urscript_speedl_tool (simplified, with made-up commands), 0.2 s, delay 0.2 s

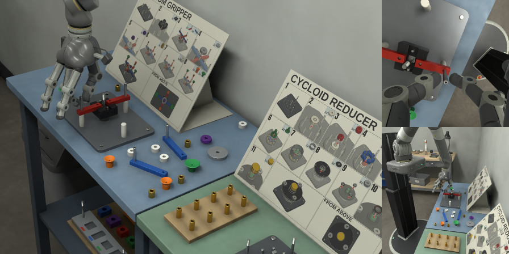R -251 858 1429, -3 100 -6, -60 -6 -79, 13, tips 0 -19 176, 30 100 174, 0 17 178, -30 98 175. Camera 962, 3 55 83, 100 -5 0

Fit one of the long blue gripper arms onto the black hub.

speedl(in_tool([0.142, 0.018, -0.027, 0.03, -0.05, 0.48]), a=5)
rq_move(224)
set_thumb([0.000, 0.000, 0.000])
set_index([0.000, 0.032, -0.026])
set_middle([0.000, 0.000, 0.000])
set_ring([0.000, 0.038, -0.031])
